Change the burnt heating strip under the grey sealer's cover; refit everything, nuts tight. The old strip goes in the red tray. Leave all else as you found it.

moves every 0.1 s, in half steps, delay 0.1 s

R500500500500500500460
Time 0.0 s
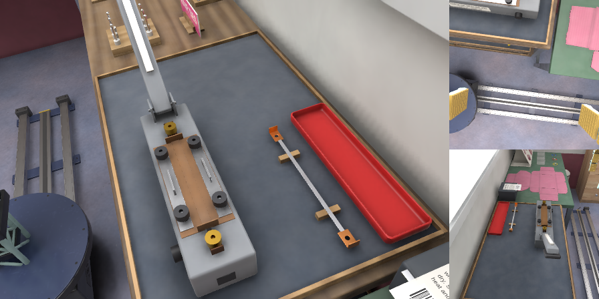C546 R428559279500600500533500406176e375381328

R506502506500512500460
R514502515500530500460
R525504527500548500460
R534504533500562500460
R539506537500572500460
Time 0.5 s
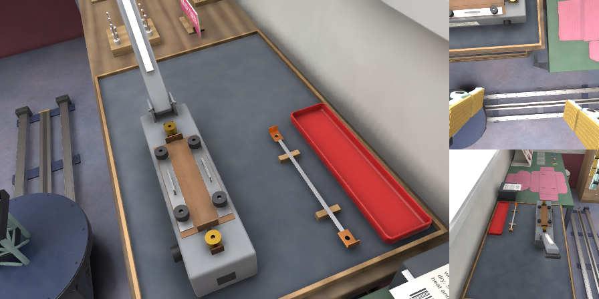C546 R432560283500600500508500400129e376382330

R540504539500574500460
R540504539502574499460
R540504539502574499460
R539506537501574497460
R540506539501574497460
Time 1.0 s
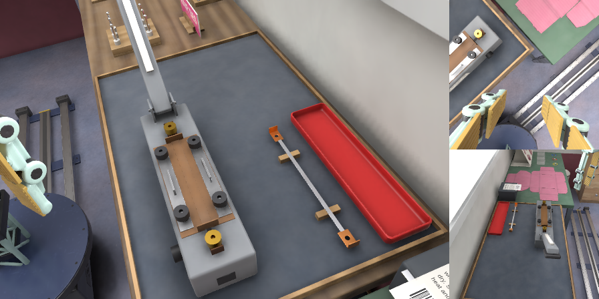C546 R442561293499600500443499418057e383383335

R539506537502574499460
R539506537502574499473
R540506539502576499500
R540504539501576497500
R539504537501574497500
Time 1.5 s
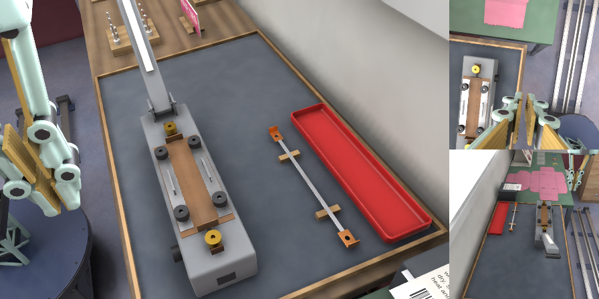C546 R453562303499600500404499474007e390385340

R539504537501574497500
R540506539502574499500
R540506539502574499500
R537506538502574499500
R537506538501574497500
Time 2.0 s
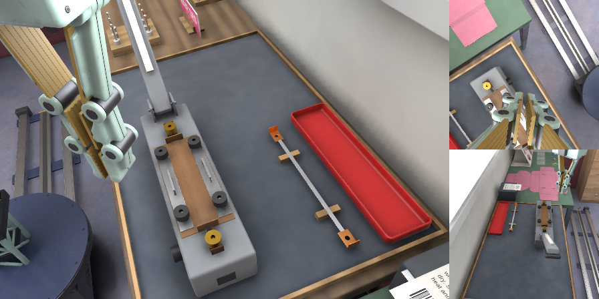C546 R463564313499600500409499541007e396387346

R540506539501574497500
R540504539501574497500
R538504536502570499500
R529504529502558499500
R521504520502540499500
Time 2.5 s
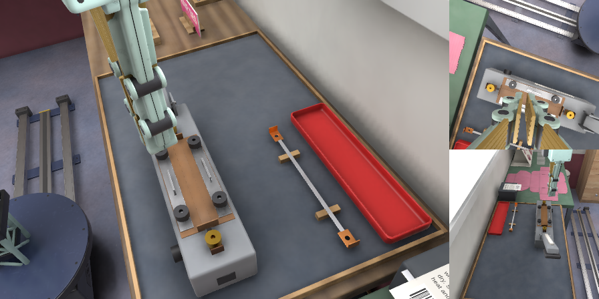C546 R473565323499600500453500588007e403390351

R510502513501522497500
hold
hold
hold
hold
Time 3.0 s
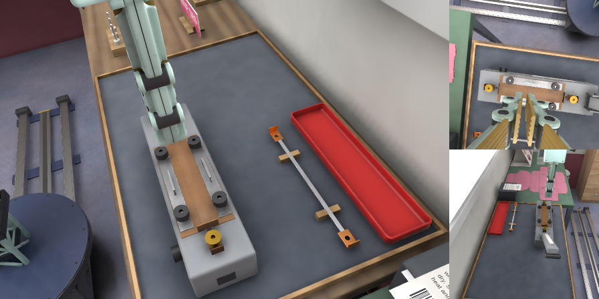C546 R475565325500600500466500594007e404391353

R500510493500510500500
R500524484500522500500
R499542475501536502500
R497552469500546500500
R496556467500548500500
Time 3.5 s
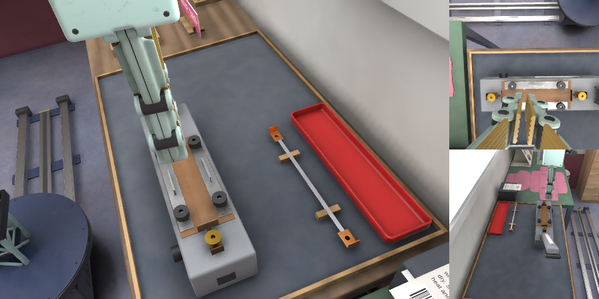C546 R475571321500600500485500599007e407394350

R497552469499544498500
R496540474499534498500
R499530482499524498500
R499520491497512499500
R501516497497504499500
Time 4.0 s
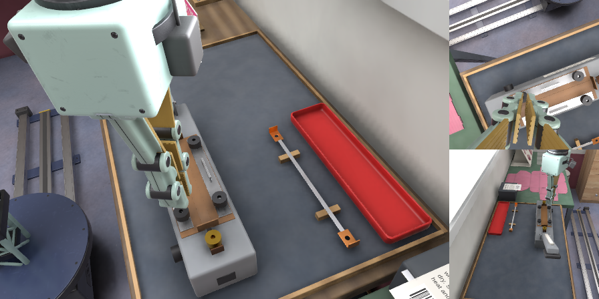C546 R474583314500600501518499598007e413401342

hold
R500502500
R500500500500500500500
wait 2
R500502500
R500506500
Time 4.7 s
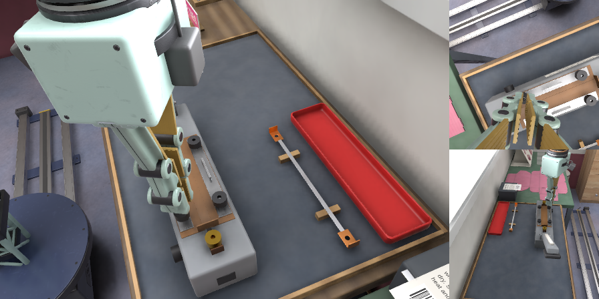C546 R475584314500600500518500598007e414402342

R500510500
R500512500
R500510500
R498508501
R498506501
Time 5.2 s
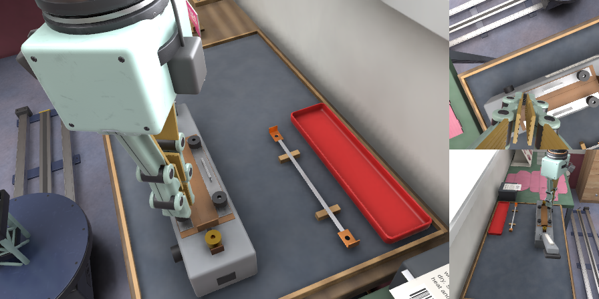C546 R475587314500600500518500598007e415404341

R500508500
R500508500
R500506500
R500506500
R500506500
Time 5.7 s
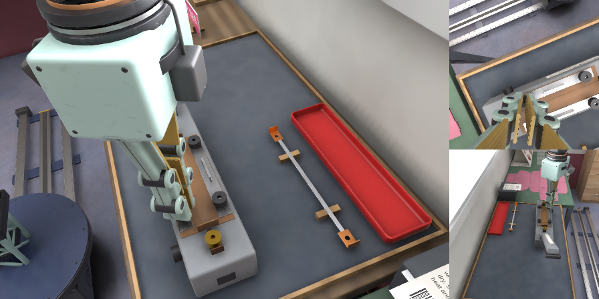C546 R474588314500600500518500598007e416405341

R500510500
R500500500
hold
hold
hold
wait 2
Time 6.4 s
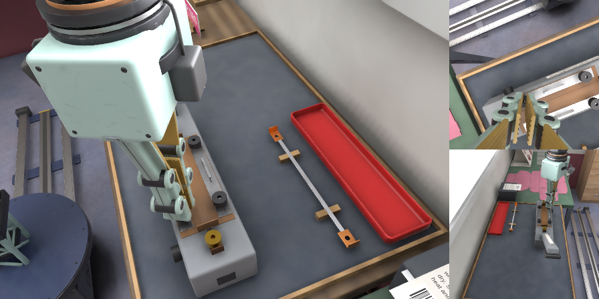C546 R474588314500600500518500598007e416405341

R500498500
R502496499500500500521
R500496500
R500498500
hold
hold
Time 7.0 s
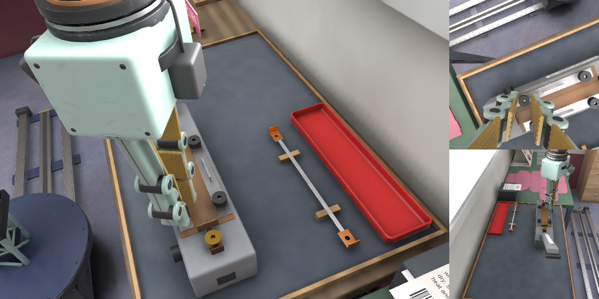C546 R474588314500600500518500598028e415404341

hold
hold
R500506500
R500510500500500500473
R500510500
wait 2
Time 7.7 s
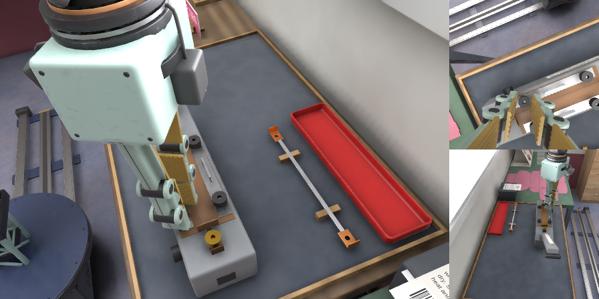C546 R474589314500600500518500598020e416405341

hold
hold
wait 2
R500498500500466500500
R500498500500432500500
R501498502500416500500
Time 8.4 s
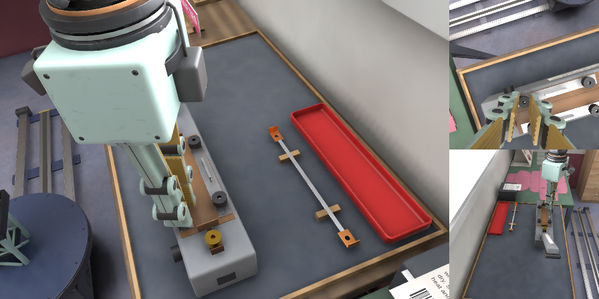C546 R474589314500600500502500600018e416405341

R501498502500416500500
R501498502500418500500
R500498500500418500500
R500498500500416500500
R501498502500416500500
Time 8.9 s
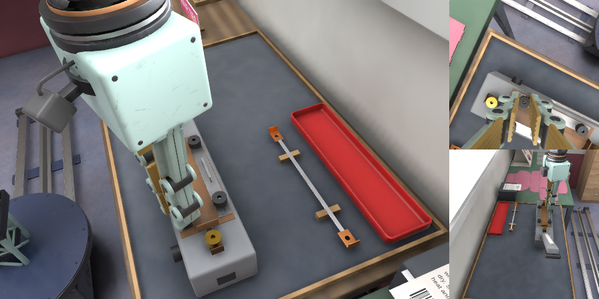C546 R474589314500600500432500573018e416405341

R501498502500418500500
R501498502500418500500
R501498502500418500500
R501498502500416500500
R501498502500416500500
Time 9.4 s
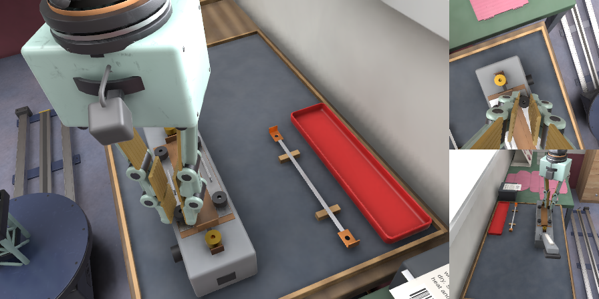C546 R475589314500600500400500505018e416405341

R499498503500416500500
R499498503500418500500
R499498503500418500500
R498498501500416500500
R498498501500416500500
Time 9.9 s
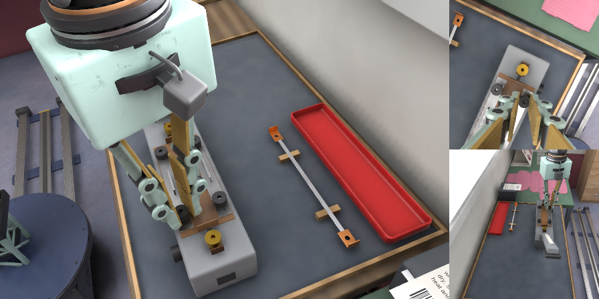C546 R475589314500600500425500434018e416405341

R498498501500418500500
R499498503501418502500
R498498501501416502500
R498500501500416500500
R498498501500418500500
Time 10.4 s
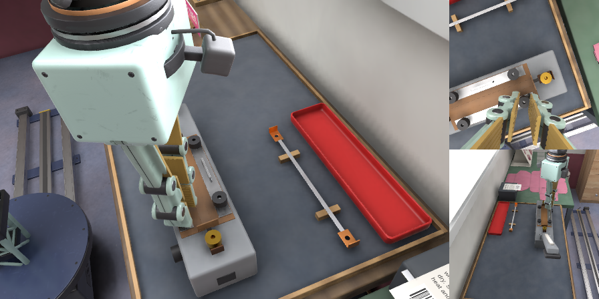C546 R475589314500600500492500400018e416405341

R498498501500418500500
R498498501501418502500
R498500501500418500500
R500500500500416500500
R500500500500416500500
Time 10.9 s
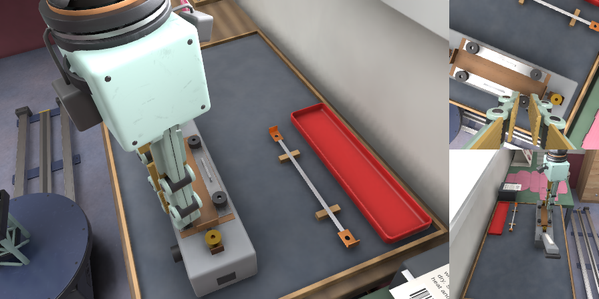C546 R475589314500600500563500423018e416405341

R500498500500418500500
R500498500500418500500
R500500500500416500500
R500500500500416500500
R500500500500418500500
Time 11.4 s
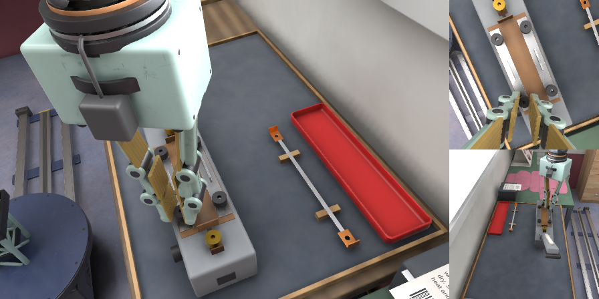C546 R475589314500600500599500489018e416405340

R500500500500418500500
R500498500500418500500
R500500500500416500500
R500500500500416500500
R500500500500428500510
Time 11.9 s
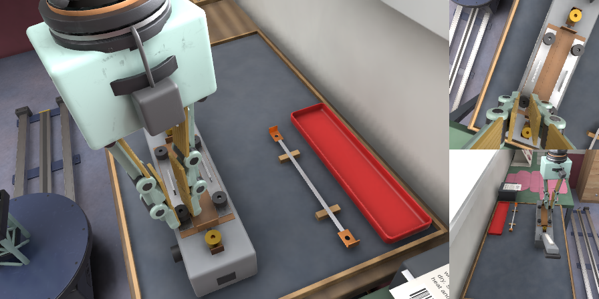C546 R474589314500600500584500555018e416405341

R500500500500458500500
hold
hold
R500500500500512500500
R500500500500540500500
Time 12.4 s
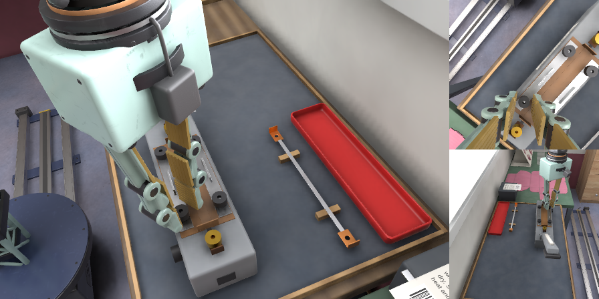C546 R474589314500600500561500579028e416405341

R500500500500568500500
R500500500500582500500
R500500500500582500500
R500500500500582500500
R500498500500582500500
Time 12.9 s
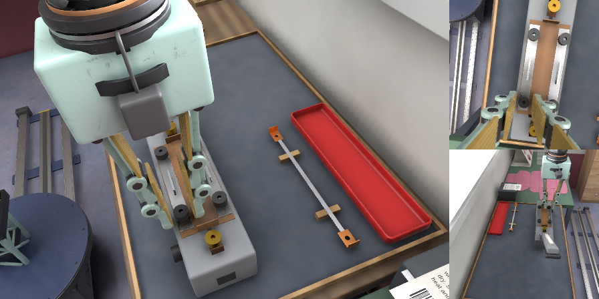C546 R474589314500600500596500527028e416405340

R500498500500582500500
R500500500500580500500
R500502500500582500500
R500500500500582500500
R500500500500582500500
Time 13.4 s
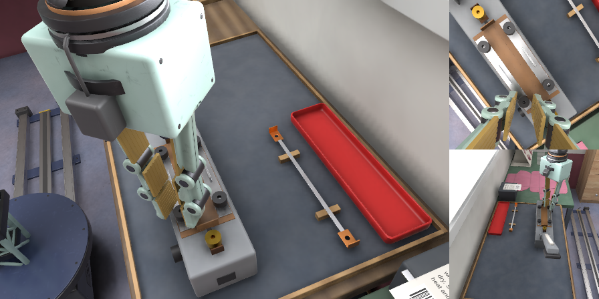C546 R475589314501600500588500453028e416405341

R500500500501580502500
R500500500501580502500
R500500500500582500500
R500500500500582500500
R500500500500582500500
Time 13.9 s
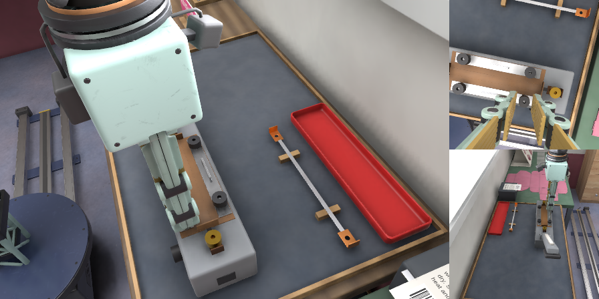C546 R474589314500600500532500405028e416405341

R500500500500582500500
R500500500500582500500
R500500500500580500500
R500500500500580500500
R500500500500582500500
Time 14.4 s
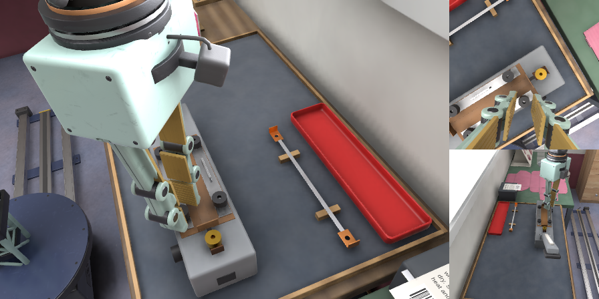C546 R474589314500600500459500409028e416405341

R500500500500582500500
R500500500500582500500
R500500500500582500500
R500500500500580500500
R500500500500580500500
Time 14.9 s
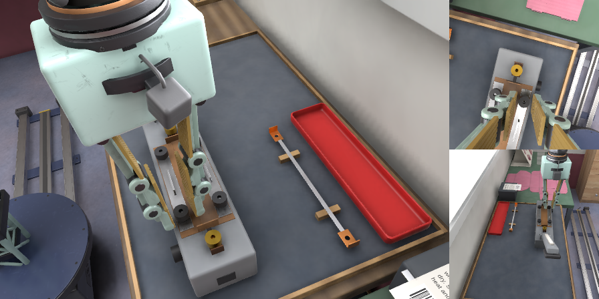C546 R474589314500600500407500462028e416405341

R500500500500582500500
R500500500500582500500
R500500500500582500500
R501500502500580500500
R500502500500580500500
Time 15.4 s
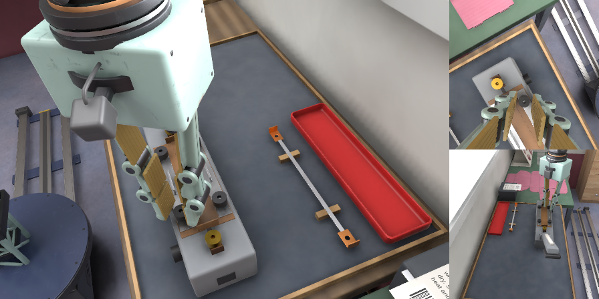C546 R474589314500600500407500536028e416405341

R500500500500582500500
R500498500500582500500
R500500500500580500500
R500500500500580500500
R500500500500580500500
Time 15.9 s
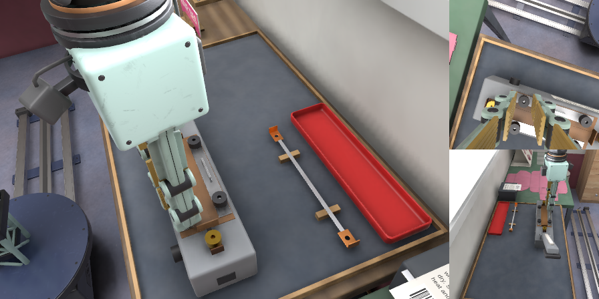C546 R474589314500600500456500590028e416405341

R500500500500554500500
R500500500500522500500
hold
R500500500499500498472
hold
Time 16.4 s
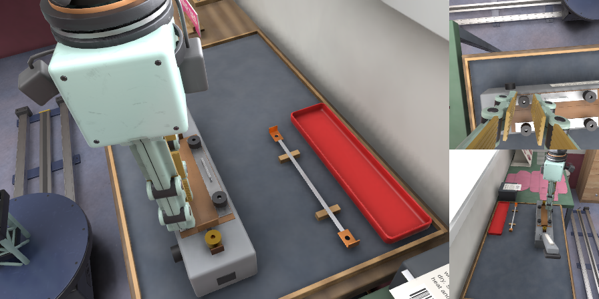C546 R474589314500600500487500599028e416405341

hold
hold
hold
hold
R500500500501466502500
R500500500501432502500
